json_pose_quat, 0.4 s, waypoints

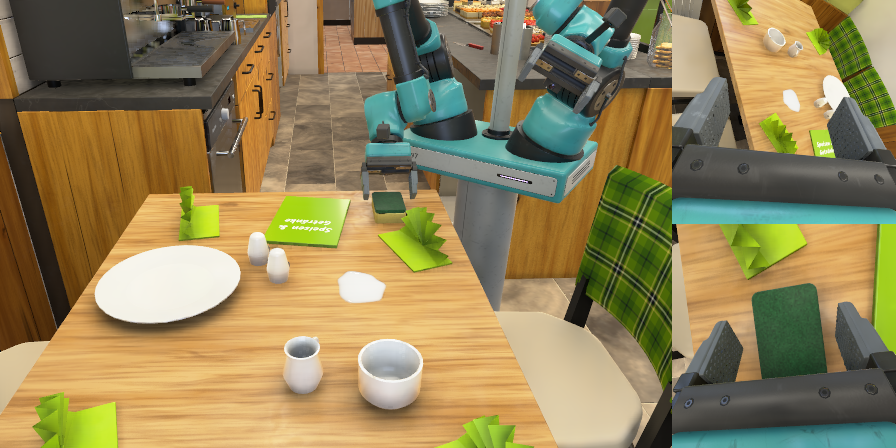R 493 -25 832, 54 44 -72, 63 -78 0, 89. L 463 269 1091, 95 8 -29, 20 -88 43, 94. Camera 1418 538 1305, -71 -54 -45, -60 80 -1
{"right": {"position": [0.493, -0.025, 0.832], "rotation": [0.126, -0.874, -0.309, -0.354], "gripper": 0.089}, "left": {"position": [0.463, 0.269, 1.091], "rotation": [0.115, 0.774, 0.218, 0.584], "gripper": 0.094}}

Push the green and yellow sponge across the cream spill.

{"right": {"position": [0.501, -0.020, 0.809], "rotation": [0.125, -0.874, -0.307, -0.354], "gripper": 0.084}}
